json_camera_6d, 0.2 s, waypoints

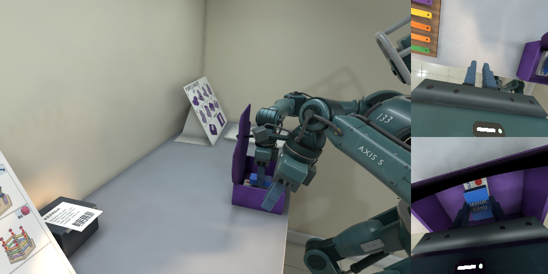R 184 139 906, -4 94 35, 30 -32 90, 43. L 134 135 574, -35 84 42, 33 -31 89, 15. Base. Camera 480, 5 -94 -35
{"right": {"position": [0.184, 0.139, 0.906], "rotation": [-0.952, -0.142, 0.273, 0.305, -0.317, 0.898], "gripper": 0.043}, "left": {"position": [0.134, 0.135, 0.574], "rotation": [-0.876, -0.453, 0.166, 0.330, -0.312, 0.891], "gripper": 0.015}, "base": [0.000, 0.000, 0.000]}

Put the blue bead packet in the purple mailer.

{"right": {"position": [0.183, 0.147, 0.910], "rotation": [-0.952, -0.144, 0.271, 0.304, -0.316, 0.899], "gripper": 0.035}, "left": {"position": [0.134, 0.135, 0.574], "rotation": [-0.876, -0.453, 0.166, 0.330, -0.312, 0.891], "gripper": 0.015}, "base": [0.000, 0.000, 0.000]}
